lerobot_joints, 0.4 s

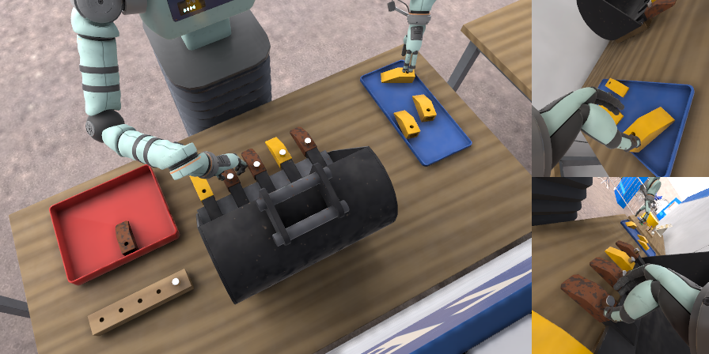R joints 27 28 -23 100 101 -105 -18, 409 -118 107, 0 0 -100, 0 100 0, 32, tips 13 17 105, 20 62 106, 6 61 105. L joints -19 100 -28 96 -22 25 83, 293 528 88, -1 0 -100, -88 48 0, 52, tips 13 -7 105, 18 -72 106, 4 -71 106. Torso joints 343. Base. Camera 895 -206 1051, -41 16 -90, 44 90 -4
{"right_j1.pos": 27.3, "right_j2.pos": 28.2, "right_j3.pos": -22.7, "right_j4.pos": 99.9, "right_j5.pos": 100.6, "right_j6.pos": -105.2, "right_j7.pos": -18.0, "right_grip.pos": 40, "right_thumb_x.pos": 13.1, "right_thumb_y.pos": 16.9, "right_thumb_z.pos": 104.7, "right_index_x.pos": 20.2, "right_index_y.pos": 61.7, "right_index_z.pos": 105.5, "right_middle_x.pos": 5.8, "right_middle_y.pos": 61.2, "right_middle_z.pos": 105.5, "left_j1.pos": -18.9, "left_j2.pos": 100.0, "left_j3.pos": -27.9, "left_j4.pos": 96.2, "left_j5.pos": -22.2, "left_j6.pos": 24.6, "left_j7.pos": 82.8, "left_grip.pos": 64, "left_thumb_x.pos": 12.8, "left_thumb_y.pos": -7.2, "left_thumb_z.pos": 104.9, "left_index_x.pos": 18.2, "left_index_y.pos": -71.9, "left_index_z.pos": 105.7, "left_middle_x.pos": 3.6, "left_middle_y.pos": -71.4, "left_middle_z.pos": 105.6, "t1.pos": 343.0, "forward.pos": 0.0, "left.pos": 0.0, "turn_left.pos": 0.0}

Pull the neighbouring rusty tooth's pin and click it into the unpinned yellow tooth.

{"right_j1.pos": 27.2, "right_j2.pos": 28.3, "right_j3.pos": -22.5, "right_j4.pos": 99.8, "right_j5.pos": 100.7, "right_j6.pos": -105.2, "right_j7.pos": -18.2, "right_grip.pos": 40, "right_thumb_x.pos": 13.0, "right_thumb_y.pos": 16.9, "right_thumb_z.pos": 104.4, "right_index_x.pos": 20.2, "right_index_y.pos": 61.7, "right_index_z.pos": 105.5, "right_middle_x.pos": 5.8, "right_middle_y.pos": 60.8, "right_middle_z.pos": 105.0, "left_j1.pos": -18.8, "left_j2.pos": 100.3, "left_j3.pos": -28.1, "left_j4.pos": 96.9, "left_j5.pos": -21.9, "left_j6.pos": 23.5, "left_j7.pos": 83.7, "left_grip.pos": 65, "left_thumb_x.pos": 12.7, "left_thumb_y.pos": -7.2, "left_thumb_z.pos": 104.9, "left_index_x.pos": 18.2, "left_index_y.pos": -72.0, "left_index_z.pos": 105.7, "left_middle_x.pos": 3.7, "left_middle_y.pos": -71.5, "left_middle_z.pos": 105.6, "t1.pos": 343.0, "forward.pos": 0.1, "left.pos": 0.0, "turn_left.pos": 0.0}
